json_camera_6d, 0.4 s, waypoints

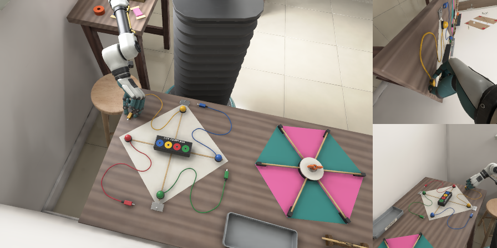R -219 -43 883, -28 90 32, 93 34 -14, 12, tips 15 28 124, 15 66 125, 6 43 75, -10 40 66, -21 39 59. Base. Camera 785, 4 -46 -89
{"arm": {"position": [-0.219, -0.043, 0.883], "rotation": [0.232, -0.260, 0.937, 0.931, 0.340, -0.136], "gripper": 0.012, "thumb": [0.015, 0.028, 0.124], "index": [0.015, 0.066, 0.125], "middle": [0.006, 0.043, 0.075], "ring": [-0.010, 0.040, 0.066], "little": [-0.021, 0.039, 0.059]}, "base": [0.000, 0.000, 0.000]}

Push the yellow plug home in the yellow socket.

{"arm": {"position": [-0.219, -0.043, 0.882], "rotation": [0.232, -0.260, 0.937, 0.930, 0.341, -0.135], "gripper": 0.005, "thumb": [0.015, 0.033, 0.124], "index": [0.015, 0.062, 0.125], "middle": [0.006, 0.044, 0.074], "ring": [-0.010, 0.040, 0.067], "little": [-0.021, 0.039, 0.059]}, "base": [0.000, 0.000, 0.000]}
